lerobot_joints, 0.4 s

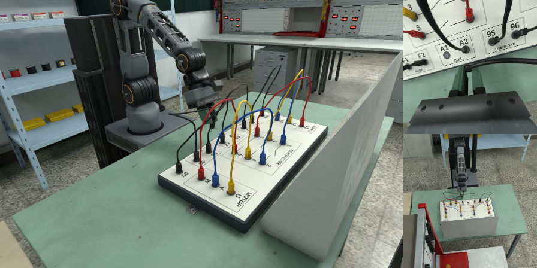R joints 3 -4 128 -3 33 5, 445 -27 104, 38 -5 -92, -11 -99 1, 12. Torso joints 341. Base. Camera 906 -589 431, -59 66 -46, 76 64 -5
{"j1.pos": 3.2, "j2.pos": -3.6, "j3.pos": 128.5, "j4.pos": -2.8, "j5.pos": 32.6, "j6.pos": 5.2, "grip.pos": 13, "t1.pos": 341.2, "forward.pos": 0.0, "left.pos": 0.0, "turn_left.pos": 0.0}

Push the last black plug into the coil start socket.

{"j1.pos": -10.0, "j2.pos": -1.2, "j3.pos": 130.3, "j4.pos": -37.2, "j5.pos": 24.6, "j6.pos": 57.2, "grip.pos": 0, "t1.pos": 341.2, "forward.pos": 0.0, "left.pos": 0.0, "turn_left.pos": 0.0}
